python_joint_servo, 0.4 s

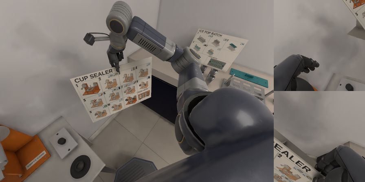R joints 40 88 -59 95 70 -106 47, 500 -174 472, -21 0 -98, 98 -2 -21, 0, tips 15 40 124, 23 53 124, 4 52 125, -10 43 56, -22 42 50. L joints 83 21 -15 128 74 -113 -35, 322 355 382, 32 -12 -94, -88 32 -34, 96, tips 15 12 123, 21 -106 124, 4 -106 125, -13 -107 122, -28 -104 102. Torso joints 701. Base. Head -33 50. Camera 99 -33 798, 54 -35 -77, -54 -84 1
right.servo_j([0.700, 1.544, -1.023, 1.663, 1.223, -1.846, 0.828])
right.gripper.move(0.000)
right.move_thumb(0.015, 0.040, 0.124)
right.move_index(0.023, 0.053, 0.124)
right.move_middle(0.004, 0.052, 0.125)
right.move_ring(-0.010, 0.043, 0.056)
right.move_little(-0.022, 0.042, 0.050)
left.servo_j([1.455, 0.373, -0.257, 2.228, 1.299, -1.973, -0.606])
left.gripper.move(0.096)
left.move_thumb(0.015, 0.012, 0.123)
left.move_index(0.021, -0.106, 0.124)
left.move_middle(0.004, -0.106, 0.125)
left.move_ring(-0.013, -0.107, 0.122)
left.move_little(-0.028, -0.104, 0.102)
torso.move(0.701)
base.move(0.000, 0.000, 0.000)
head.move(-0.570, 0.877)

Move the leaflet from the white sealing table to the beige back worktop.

right.servo_j([0.688, 1.550, -1.024, 1.660, 1.224, -1.850, 0.837])
right.move_thumb(0.015, 0.065, 0.112)
right.move_index(0.021, 0.041, 0.119)
right.move_middle(0.005, 0.039, 0.117)
right.move_ring(-0.011, 0.043, 0.056)
left.servo_j([1.458, 0.375, -0.255, 2.214, 1.299, -1.972, -0.617])
base.move(-0.005, -0.101, -0.015)
